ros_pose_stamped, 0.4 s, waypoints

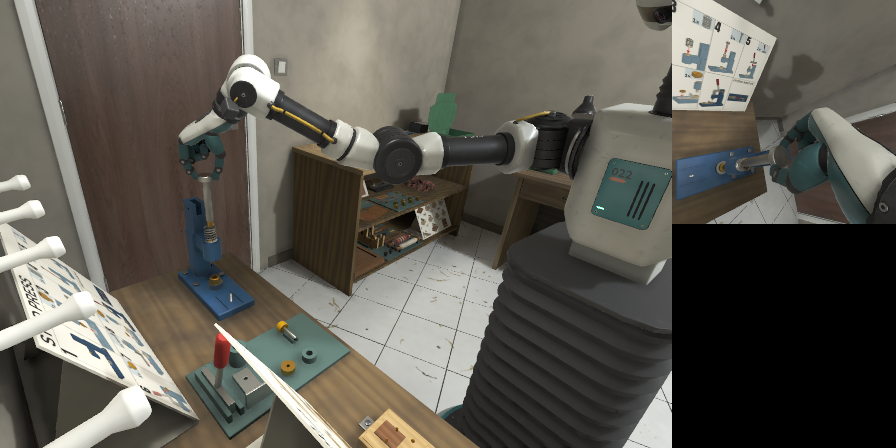R 626 -588 319, -10 -14 -99, 83 -55 0, 15, tips 15 26 124, 15 67 125, 7 45 62, -10 43 56, -22 41 51. Base. Camera 845 147 559, -56 -71 -42, -80 60 7
pose: {position: {x: 0.6257, y: -0.5881, z: 0.3188}, orientation: {x: 0.878, y: 0.472, z: -0.075, w: 0.038}}
gripper: {position: 0.0149}
thumb: {thumb_x: 0.0151, thumb_y: 0.0261, thumb_z: 0.1239}
index: {index_x: 0.0153, index_y: 0.0672, index_z: 0.1251}
middle: {middle_x: 0.0068, middle_y: 0.0447, middle_z: 0.0625}
ring: {ring_x: -0.0100, ring_y: 0.0429, ring_z: 0.0558}
little: {little_x: -0.0218, little_y: 0.0413, little_z: 0.0509}
base: {forward: 0.0000, left: 0.0000, turn_left: 0.000}

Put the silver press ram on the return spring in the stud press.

pose: {position: {x: 0.6232, y: -0.6045, z: 0.3155}, orientation: {x: 0.874, y: 0.479, z: -0.074, w: 0.042}}
gripper: {position: 0.0006}
thumb: {thumb_x: 0.0161, thumb_y: 0.0414, thumb_z: 0.1199}
index: {index_x: 0.0173, index_y: 0.0524, index_z: 0.1211}
middle: {middle_x: 0.0067, middle_y: 0.0448, middle_z: 0.0624}
ring: {ring_x: -0.0101, ring_y: 0.0432, ring_z: 0.0557}
little: {little_x: -0.0214, little_y: 0.0413, little_z: 0.0508}
base: {forward: 0.0000, left: 0.0001, turn_left: 0.000}
